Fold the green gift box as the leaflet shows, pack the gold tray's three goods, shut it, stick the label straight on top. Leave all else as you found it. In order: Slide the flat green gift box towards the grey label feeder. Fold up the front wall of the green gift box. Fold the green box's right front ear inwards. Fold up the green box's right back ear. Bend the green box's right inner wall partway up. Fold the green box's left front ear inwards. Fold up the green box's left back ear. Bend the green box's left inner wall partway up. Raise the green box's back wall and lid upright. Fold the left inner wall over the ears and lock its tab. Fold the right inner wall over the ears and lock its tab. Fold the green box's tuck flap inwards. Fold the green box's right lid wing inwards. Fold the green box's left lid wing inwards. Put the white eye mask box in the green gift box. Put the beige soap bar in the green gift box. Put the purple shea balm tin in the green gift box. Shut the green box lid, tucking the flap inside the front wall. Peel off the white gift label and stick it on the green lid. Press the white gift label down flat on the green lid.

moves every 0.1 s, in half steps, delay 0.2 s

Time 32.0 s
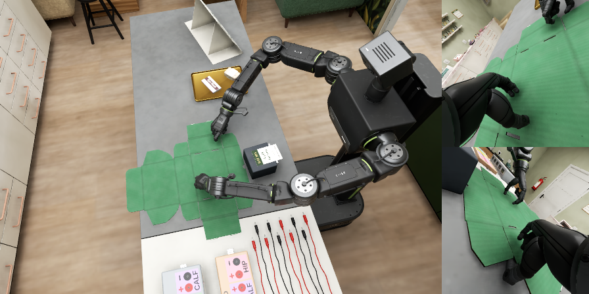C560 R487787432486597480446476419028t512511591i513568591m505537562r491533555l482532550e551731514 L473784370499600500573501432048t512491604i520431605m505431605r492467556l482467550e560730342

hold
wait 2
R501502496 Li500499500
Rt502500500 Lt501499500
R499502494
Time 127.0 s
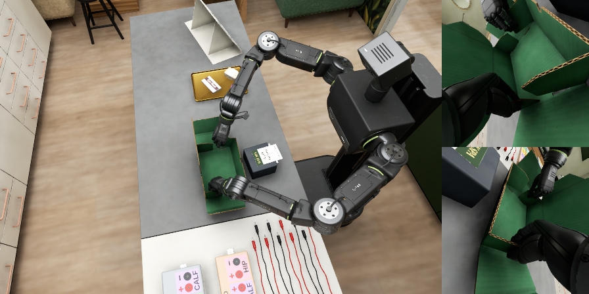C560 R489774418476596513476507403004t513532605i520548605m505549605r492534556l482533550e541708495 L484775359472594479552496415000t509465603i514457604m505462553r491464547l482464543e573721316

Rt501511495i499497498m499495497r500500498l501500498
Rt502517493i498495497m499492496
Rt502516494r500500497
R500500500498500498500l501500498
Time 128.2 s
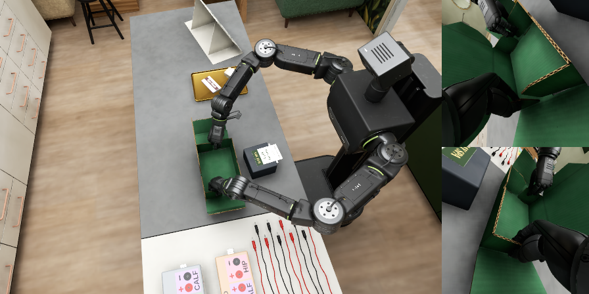C560 R486778417495600509478507403000t511535604i519544604m505549605r492534550l482533545e538716490 L484775359472594478552496415000t509465603i514457604m505462553r491464547l482464543e573721316

R496528499 L500516500500500498500
Rt503515494m499492497e496508489
hold
R498526502503500492500m500492496r499501500l500501501
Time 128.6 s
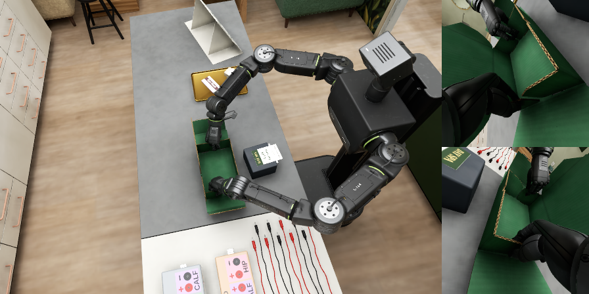C560 R485779416502600505478505403000t511534605i519543604m505549606r492534548l482533543e537720488 L485775358472594479552496415000t509465603i514457604m505462553r491464547l482464543e573721317

hold
hold
Lt511471484
hold
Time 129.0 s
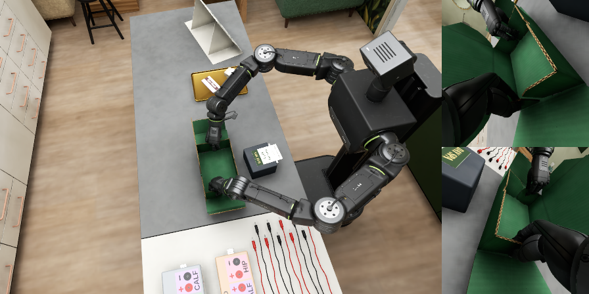C560 R485779416501600505478505402000t511535604i519543604m506549606r491535547l482534542e537719487 L485775358472594479552496415000t509465603i514457604m505462553r491464547l482464543e573721317

L496504499500500500500
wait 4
L496502499
hold
hold
L498504500
Rt503519491i499494497m499490495l500501502 Lt508477489i504520489
Rt505530483i498488494m498485491 Lt503492497i501507497
Rt507537476i497484492m498481489 Lt500501500i500499500
Ri495485492 Lt500501500i500499500
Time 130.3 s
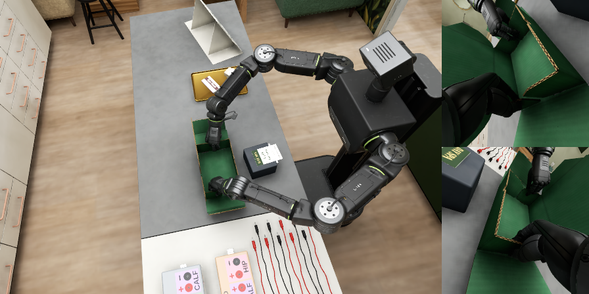C560 R485779415501600505478505402000t512535604i519543604m506549606r491535547l482534541e537719487 L484775358472594479552496415000t510466604i514457604m505462553r491464547l482464543e573721317

Rt508537476i495487493m499481489r500501500 Lt501502500i500499500
Ri496486492 Lt501502500i500498500
Rl500501501 Lt501506500i499494500m500500501r500501501l500501501
Lt502506500i499492500m500501505r500502503l501502502
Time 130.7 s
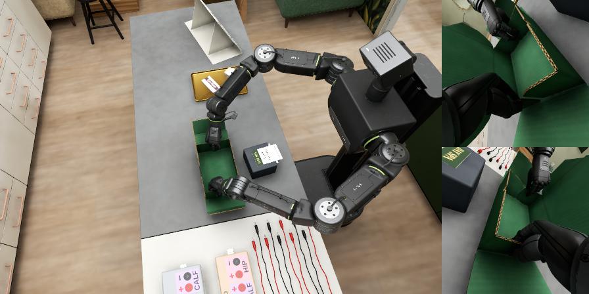C560 R485779416501600505479505402000t510535604i519542604m505549605r491536547l482534541e537719487 L484775358472594479552496415000t510468604i514455605m505462553r491464547l482464543e573721317

Li499494500m500501504r500501505l501503504
Lm500501506l501501504
L498498502m500500503r500500502
L505482507500500498500r500500502l500501502
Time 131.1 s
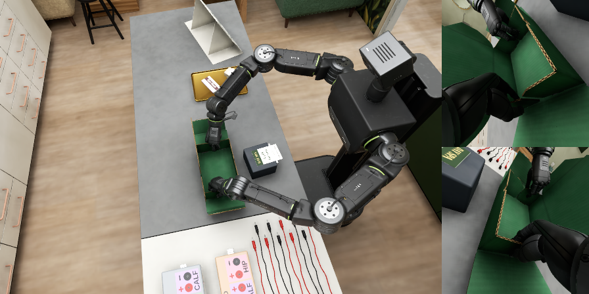C560 R485779415501600505478505402000t510536604i519542604m505549605r491536547l482534541e537719487 L484775358472594479552496415006t512474604i513448605m505463557r491466550l482467545e573721317

L515460510t501501501m500500502l500500501
L520440515r500500502l500500501
L524424514500500498500r500500502l500500502
L529414508513498496500m500500501
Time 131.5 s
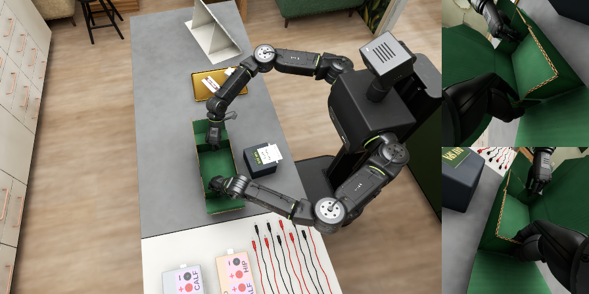C560 R485779415501600505479505402000t510536604i519542604m505549605r491536547l482534541e537719487 L485773359472594479552496415008t512475604i513446605m505463560r491466553l482467548e573720316

L536406501527496494500m500500501e536470465
L544400492544492490500r500500501e550478453
L546402487552492490500
L534426487542494492500
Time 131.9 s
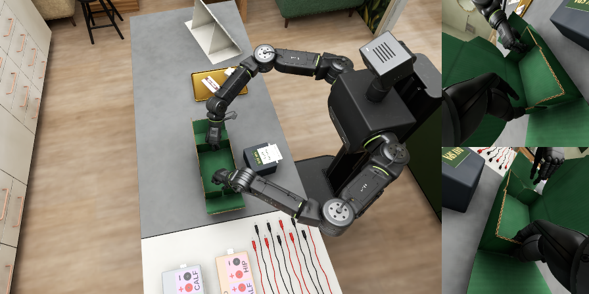C560 R485779415501600505479505402000t510536604i519542604m505549605r491536547l482534541e537719487 L490760361473595483553500415008t513475605i513446605m506463561r491466555l482467550e577714313

L520460491525496494500
hold
hold
hold
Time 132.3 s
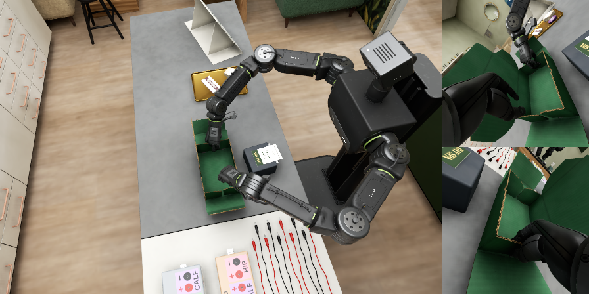C560 R485779415501600505478505402000t510536604i519542604m505549605r491536547l482534541e537719487 L497747360478597504556517419008t513475605i513447605m506463562r492466556l482467550e584713306

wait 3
L496502501
hold
hold
L496502501t500501500i500498501m500500501
Lt500508501i500489502m499500510r500501504l501500501
Lt499520501i501478502m498492527r500500519l501502512
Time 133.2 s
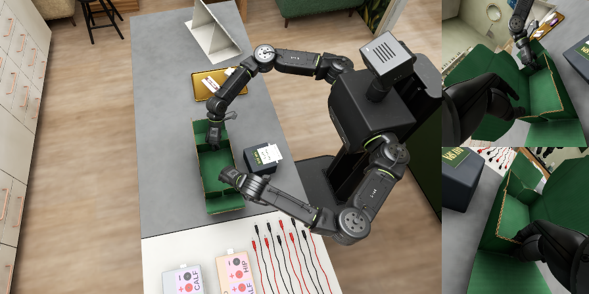C560 R485779415501600505478505402000t510536604i519542604m505549605r491536547l482534541e537719487 L497746360479597506557517420008t513475605i513446605m506463562r492466556l482467550e584713306

Lt500529499i503474500m497467539r498481541l499492532
Lt500527497i502478497m498450531r498454542l494465539
Li504486497m500463516r497446524l493448523
Lm501479501r500462505l495458505
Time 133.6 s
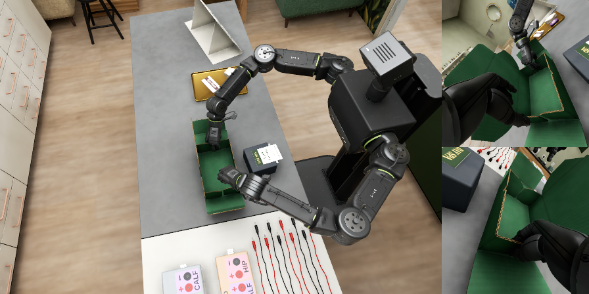C560 R485779415501600505478505402000t510536604i519542604m505549605r491536547l482534541e537719487 L497746360479597506557517420053t512498606i515421607m503445598r490459589l483466574e584713306

Lm501490499r500483498l499477495
Lr501494499l500490496
hold
Ll500497498
